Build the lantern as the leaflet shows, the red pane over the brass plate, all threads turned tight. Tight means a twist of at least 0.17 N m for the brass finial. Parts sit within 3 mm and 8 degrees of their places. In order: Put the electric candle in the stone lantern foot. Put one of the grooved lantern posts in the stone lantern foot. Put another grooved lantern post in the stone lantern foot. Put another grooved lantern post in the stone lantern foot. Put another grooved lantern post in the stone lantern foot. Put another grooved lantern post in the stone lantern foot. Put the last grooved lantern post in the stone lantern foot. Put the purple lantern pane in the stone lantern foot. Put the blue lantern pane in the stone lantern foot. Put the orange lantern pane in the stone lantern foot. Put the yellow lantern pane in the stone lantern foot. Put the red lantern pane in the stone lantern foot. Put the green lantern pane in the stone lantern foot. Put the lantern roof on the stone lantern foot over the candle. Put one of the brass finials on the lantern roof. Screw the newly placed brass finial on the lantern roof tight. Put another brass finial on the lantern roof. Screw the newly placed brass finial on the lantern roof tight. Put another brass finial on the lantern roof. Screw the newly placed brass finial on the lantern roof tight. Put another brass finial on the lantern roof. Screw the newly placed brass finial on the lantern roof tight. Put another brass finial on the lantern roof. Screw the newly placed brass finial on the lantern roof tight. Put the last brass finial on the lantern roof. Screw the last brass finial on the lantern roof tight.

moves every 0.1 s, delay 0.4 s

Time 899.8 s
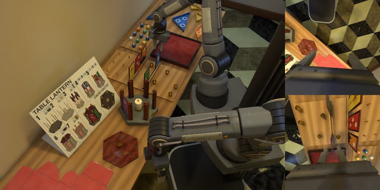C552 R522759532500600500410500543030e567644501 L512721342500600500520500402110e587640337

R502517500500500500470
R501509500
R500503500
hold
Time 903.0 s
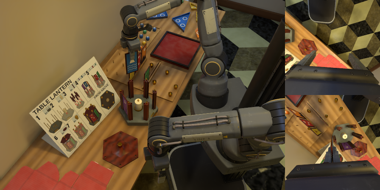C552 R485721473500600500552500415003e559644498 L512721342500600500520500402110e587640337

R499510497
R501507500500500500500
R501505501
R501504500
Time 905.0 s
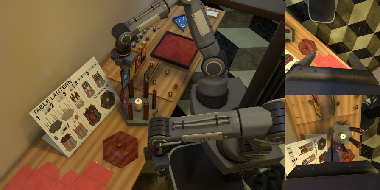C552 R478733461500600500586500450003e544651498 L512721342500600500520500402110e587640337

R501526500
R501534501
R501536500e485513505
R501536500e484515505
R501537500
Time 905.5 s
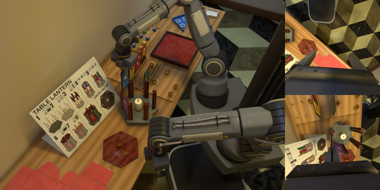C552 R478737461500600500587500450003e543652498 L512721342500600500520500402110e587640337

R500535500
R501533500
R501525500
R501516500
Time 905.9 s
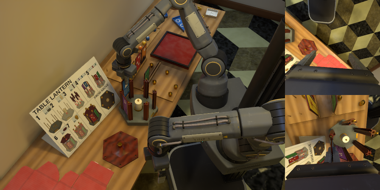C552 R478752461500600500586500450003e537657500 L512722342500600500520500402110e587640337

R501507500
hold
hold
hold
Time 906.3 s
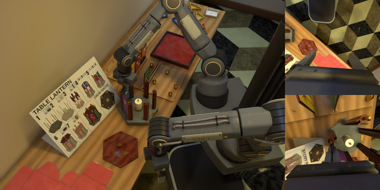C552 R478764461500600500586500450003e531662500 L512721342500600500520500402110e587640337

R501499500500500500515
hold
hold
hold
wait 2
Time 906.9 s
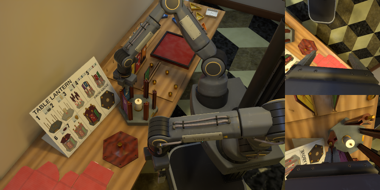C552 R478766461500600500586500450003e530663500 L512721342500600500520500402110e587640337

R501492500
R501478500
R501461501
R502447503
R506450516500499500512
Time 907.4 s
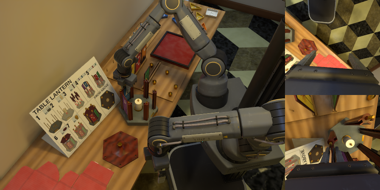C552 R478766461500600500586500450018e530663500 L512721342500600500520500402110e587640337

R511466537
R516484555500499500500
R518497562500498500500e531491514
R518503561e526495512
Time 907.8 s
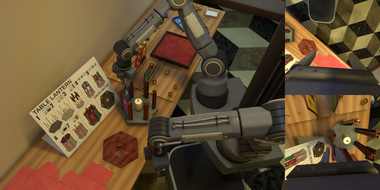C552 R478755462500600500586500450018e537656499 L512721342500600500520500402110e587640337

R518505563500499500500
R518504562500498500500
R519504563
R519504563501498500500
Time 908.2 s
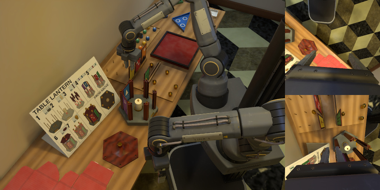C552 R483742479499600500587500451020e552650504 L512721342500600500520500402110e587640337

R518504561
R518507560500499500500
R517513556500498500500
R514520546
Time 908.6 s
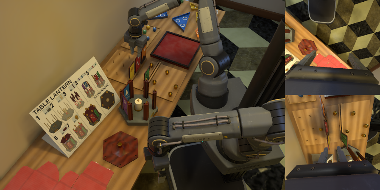C552 R491745509500600499589500454030e561649507 L512721342500600500520500402110e587640337

R509524527
R504521510e496511513
R502514503
R501507500501500500500
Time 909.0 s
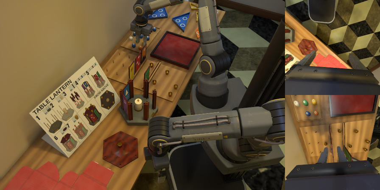C552 R498747532500600499589500455030e563651511 L512721342500600500520500402110e587640337

R501503499
hold
R501500499
hold
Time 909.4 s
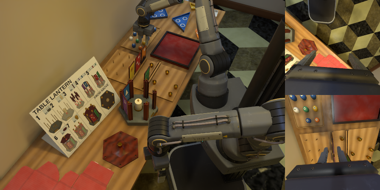C552 R501757542500600499590500456030e561656517 L512721342500600500520500402110e587640337

hold
hold
R501507500
R500516500500499500500
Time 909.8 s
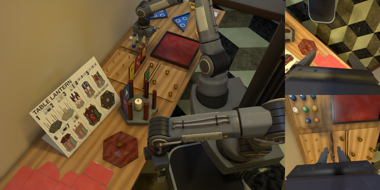C552 R501758542500600500590500456030e561656517 L512721342500600500520500402110e587640337

R500523500
R500524500
R501522499
R501517499500500500470
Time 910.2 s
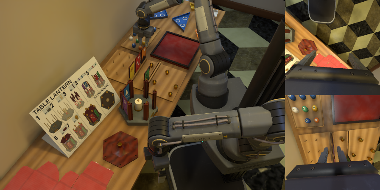C552 R501761543500600500590500456030e561657518 L512721342500600500520500402110e587640337

R501509500
R501503500
hold
hold
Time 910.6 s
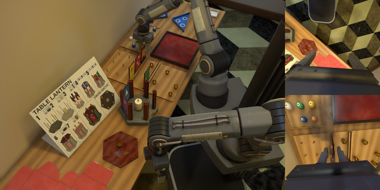C552 R500771543500600500590500457030e557661521 L512721342500600500520500402110e587640337

hold
R501496499
R501485499
R501470499
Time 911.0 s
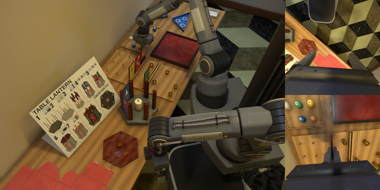C552 R500773543500600500590500457003e556663522 L512721342500600500520500402110e587640337

R501454500
R501443500
R501438499
R501438498
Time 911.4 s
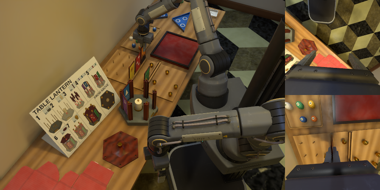C552 R500770543500600500590499457003e557662521 L512721342500600500520500402110e587640337

R501439493500495500500
R500442484500488500500
R498459466500474500500
R497476450500460500500
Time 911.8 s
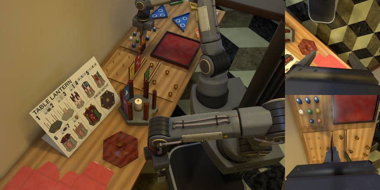C552 R500745543500600500590500457003e563652513 L512721342500600500520500402110e587640337

R496489440500453500500
R496495437499450500500
R496498438499451500500
R495498437500450500500
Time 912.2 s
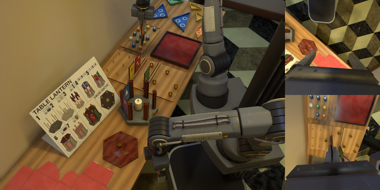C552 R499724532500600500599500484003e569645504 L512721342500600500520500402110e587640337

R495497437500449500500
R496497437499449500500e492504507
R496497439499452500500
R497499445500457500500
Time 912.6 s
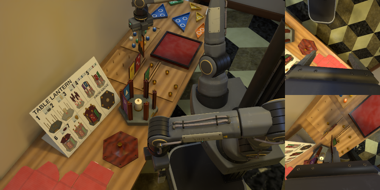C552 R497722509500600500589500546003e572641498 L512721342500600500520500402110e587640337

R498507459500467500500
R499514475499480500500
R499514489499491500500
R500509497
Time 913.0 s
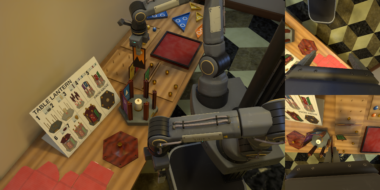C552 R495721480500600500527500596003e569643500 L512721342500600500520500402110e587640337

R501506500
R501505500
R501505500
R502504501
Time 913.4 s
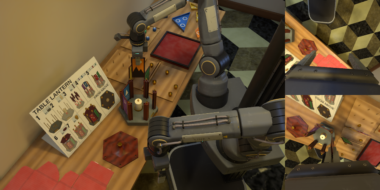C552 R494726470500600500500500600003e562646503 L512721342500600500520500402110e587640337

R502502501
R501501500
hold
hold
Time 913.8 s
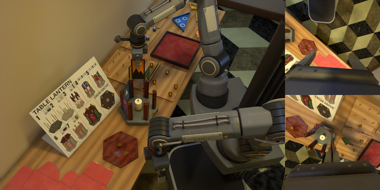C552 R494728470500600500500500600003e561647504 L512721342500600500520500402110e587640337

hold
R500503500
R499508499500499500500
R500509499
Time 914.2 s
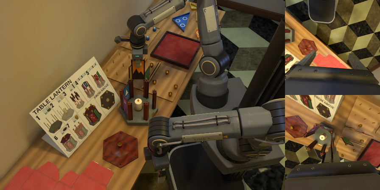C552 R494729470500600500500500600003e560647504 L512721342500600500520500402110e587640337

R501507500
hold
R501501500
hold
hold
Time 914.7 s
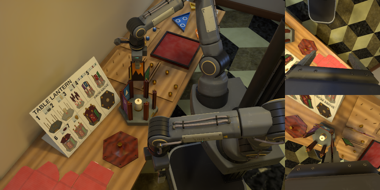C552 R493732470501600500499500600003e559648505 L512721342500600500520500402110e587640337

R501512500
R501525500
R501534500
R501536500
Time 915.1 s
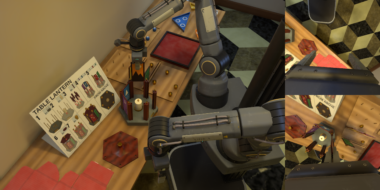C552 R493733470500600500499500600003e558648505 L512721342500600500520500402110e587640337

R501536500500500500500
R502537500
R501535500500501500500
R501533500
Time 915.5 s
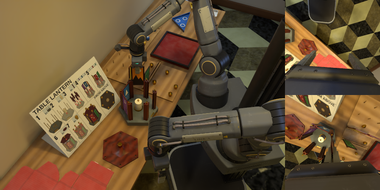C552 R493742470501600500500500600003e554651507 L512721342500600500520500402110e587640337

R501525500
R501517500e490512505
R501507500
hold
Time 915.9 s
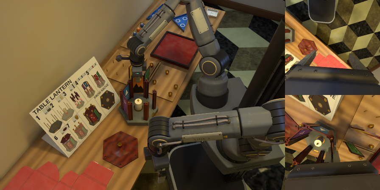C552 R493756470501600500500500600003e545658510 L512721342500600500520500402110e587640337

R501499500
hold
R501500500500500500515
hold
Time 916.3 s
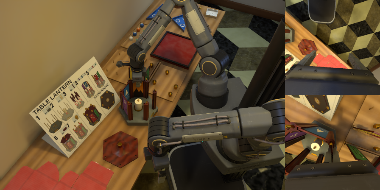C552 R493767470501600500500500600003e541662512 L512722342500600500520500402110e587640337

hold
hold
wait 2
R501496500
R501485500
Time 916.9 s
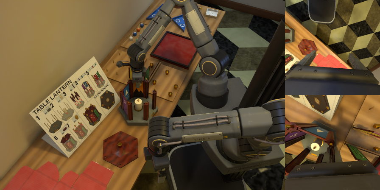C552 R493767470501600500500500600018e541662512 L512721342500600500520500402110e587640337

R501471500
R501455500500501500500
R500446503500506500512
R497457514500522500500
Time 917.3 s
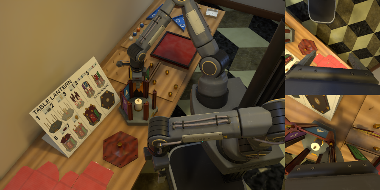C552 R493766470501600500500500600018e541662512 L512721342500600500520500402110e587640337

R494473525500540500500
R492491532500550500500
R492501534500553500500
R492505534501555500500
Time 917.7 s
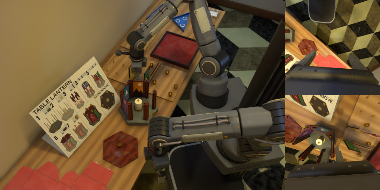C552 R493749471501600500504500600018e551654509 L512721342500600500520500402110e587640337

R492506534501555500500
R491505533501554500500e496504504
R492506533500553501500e495505505
R492513532500551501500e492507505
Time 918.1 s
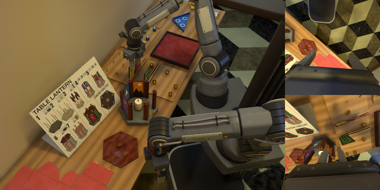C552 R489744485501600499573500568030e556650506 L512721342500600500520500402110e587640337

R493520529500547500500e488509506
R496523518501531500500e487510506
R499522509501515500500
R500516503
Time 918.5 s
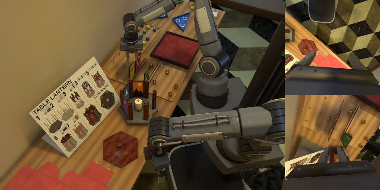C552 R485747499500600499600500495030e555651507 L512721342500600500520500402110e587640337

R501509500
R501503499
R501501499
hold
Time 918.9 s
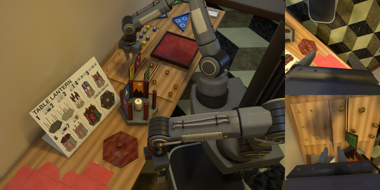C552 R483756506501600500590499457030e550655510 L512721342500600500520500402110e587640337

R501500500
hold
hold
R501508500
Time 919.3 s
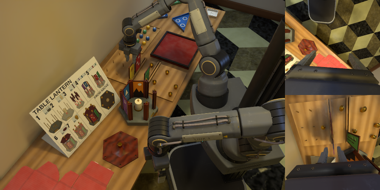C552 R483758506500600500590500457030e549656510 L512721342500600500520500402110e587640337

R501517500
R501523500500499500500
R501524500
R501522500
R501517499500500501470
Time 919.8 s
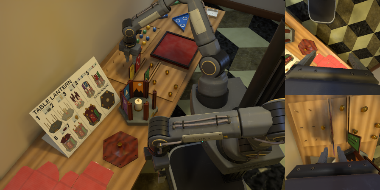C552 R483761506500600500590500457030e548657511 L512721342500600500520500402110e587640337

R501510500
hold
hold
hold
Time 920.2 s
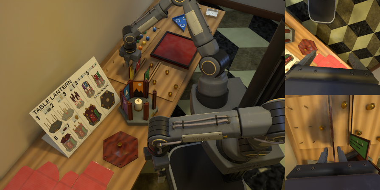C552 R483771507500600500591500458030e543661513 L512721342500600500520500402110e587640337

hold
R501496499
R501485499
R501471499
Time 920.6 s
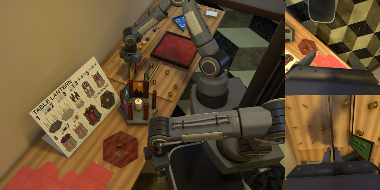C552 R483773507500600500591500458005e542662513 L512721342500600500520500402110e587640337

R501455500
R501442500
R501437499
R501436498
